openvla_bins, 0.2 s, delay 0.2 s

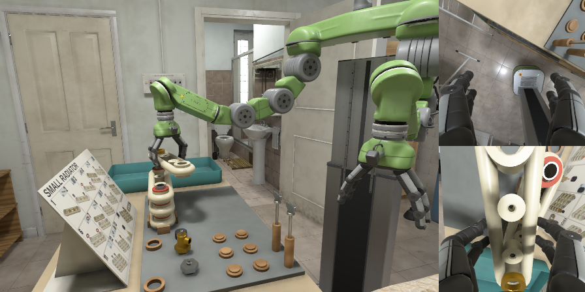R -185 52 948, 4 97 22, -84 15 -51, 79, tips 18 -47 147, 18 48 147, -18 48 147, -18 -47 147. L 342 129 544, 2 98 21, -64 -15 76, 126, tips 18 74 147, 18 -74 147, -18 -74 147, -18 74 147. Base. Camera 458, -2 -98 -21

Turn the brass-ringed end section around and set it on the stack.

122 131 127 128 139 130 129 128 128 128 128 128 128 128 128 128 128 128 128 128 128 128 128 128 128 255 128 128 128 128 128 128 128 128 128 128 128 128 128 128 128
